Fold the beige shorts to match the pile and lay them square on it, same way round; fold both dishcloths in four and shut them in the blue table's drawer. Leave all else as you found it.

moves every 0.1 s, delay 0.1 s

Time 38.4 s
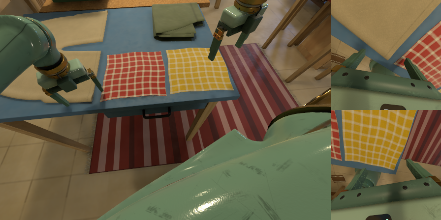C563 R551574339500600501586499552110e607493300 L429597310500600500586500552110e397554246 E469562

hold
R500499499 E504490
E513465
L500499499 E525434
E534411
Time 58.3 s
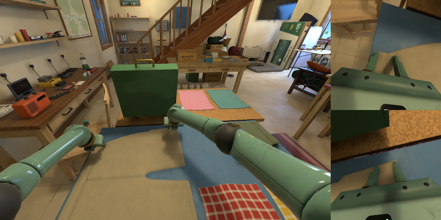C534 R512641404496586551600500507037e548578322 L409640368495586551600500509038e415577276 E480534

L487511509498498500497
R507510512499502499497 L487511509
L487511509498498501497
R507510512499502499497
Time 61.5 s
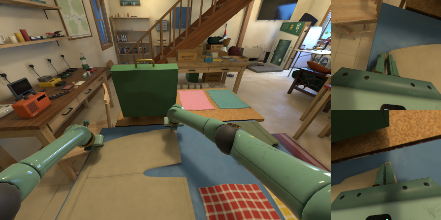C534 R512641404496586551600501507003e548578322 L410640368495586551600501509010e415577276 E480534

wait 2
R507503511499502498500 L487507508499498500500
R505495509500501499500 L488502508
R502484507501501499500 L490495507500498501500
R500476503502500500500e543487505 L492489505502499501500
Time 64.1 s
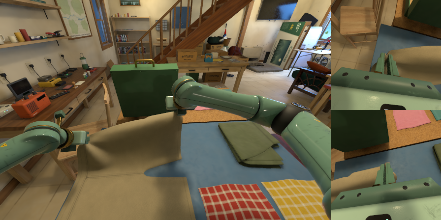C534 R514583369494573568600500508003e584560322 L412606347495573568600500508009e381568251 E480534

R503489476502501500500 L500494486502500501500
R502490476502500500500 L500495486502500500500e484490477
R502493481 L498497489502500500500
R502496488 L498499492
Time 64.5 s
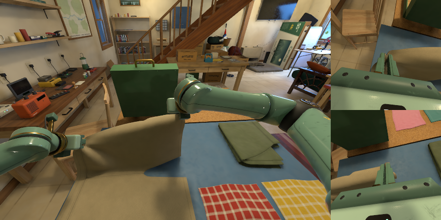C534 R515578357494570571600500508003e587556321 L413603340495570571600500507009e376567244 E480534

R501498496 L499500497
L498501501500499500500
R500502502501500500500
hold
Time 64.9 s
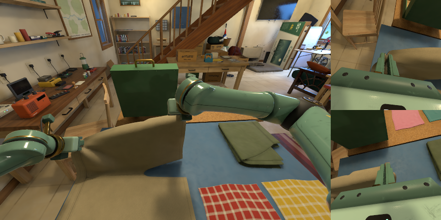C534 R515577355494569572600500508003e587555321 L413602338495570572600500508009e375566243 E480534

R500501503
hold
hold
hold
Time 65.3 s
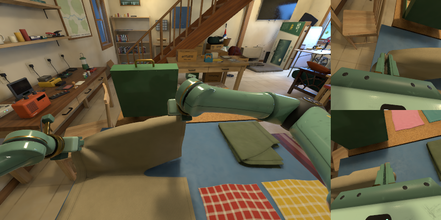C534 R515577355494569572600500508003e587555321 L413602338495570572600500508009e375566243 E480534

hold
hold
hold
hold
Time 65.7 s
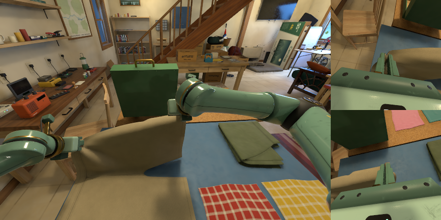C534 R515577355494569572600500508003e587555321 L413602338495570572600500508009e375566243 E480534

hold
hold
hold
hold
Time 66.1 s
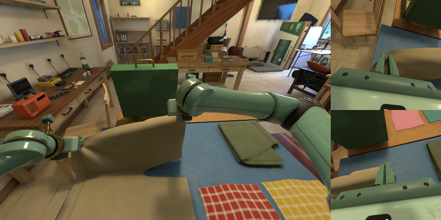C534 R515577355494569572600500508003e587555321 L413602338495570572600500508009e375566243 E480534

hold
hold
hold
hold
hold
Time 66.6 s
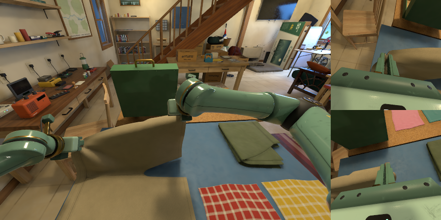C534 R515577355494569572600500508003e587555321 L413602338495570572600500508009e375566243 E480534

hold
hold
hold
hold
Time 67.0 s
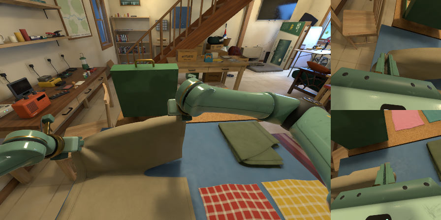C534 R515577355494569572600500508003e587555321 L413602338495570572600500508009e375566243 E480534

B493502500
B480506500
B466509500
B456512500
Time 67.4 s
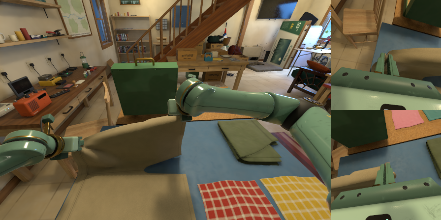C534 R515577354494569572600500508003e588555320 L413602338495570571600500508009e375566242 E480534

B453513500
B455512500
B463510500
B478507500
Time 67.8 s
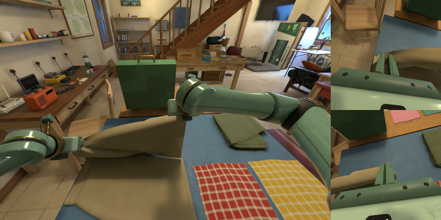C534 R518576354495569572600499509003e597554320 L417603338495570572600498508009e383566243 E480534

R519501503499501501500
L516495503
R504505506
L495504501
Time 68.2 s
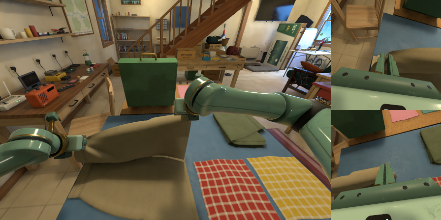C534 R522576353494569572600500508003e599554317 L419601337494570571600500508009e383565243 E480534

hold
hold
R504504505
R501504504
